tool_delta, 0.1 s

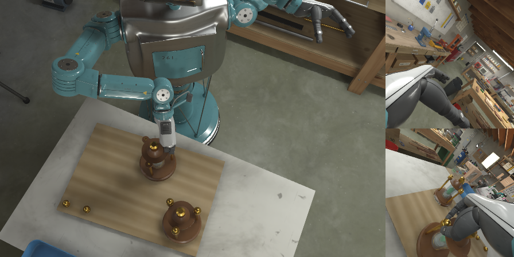R -70 1270 514, 0 100 0, 4 0 -100, 9, tips 15 30 124, 17 63 125, 6 45 63. L 410 937 720, 37 15 -92, -89 -23 -40, 96, tips 15 12 123, 21 -106 124, 4 -106 125. Camera 1437, 0 91 42, 100 0 0

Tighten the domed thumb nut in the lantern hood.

R500501502500500508491t507518494i501485495m500500500 L500500501
